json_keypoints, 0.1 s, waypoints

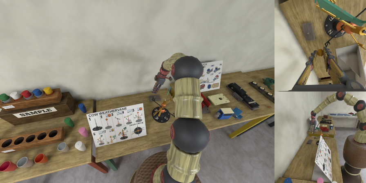R 663 -222 987, 8 21 -97, -94 33 -1, 23. Base. Camera 55 161 1741, 63 -22 -74, -33 -94 0
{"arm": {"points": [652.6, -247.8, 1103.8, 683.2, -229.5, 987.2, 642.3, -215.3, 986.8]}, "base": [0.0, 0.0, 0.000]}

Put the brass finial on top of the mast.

{"arm": {"points": [627.7, -244.4, 1129.5, 646.8, -218.0, 1012.8, 613.8, -216.2, 1012.5]}, "base": [0.3, 0.5, 0.000]}
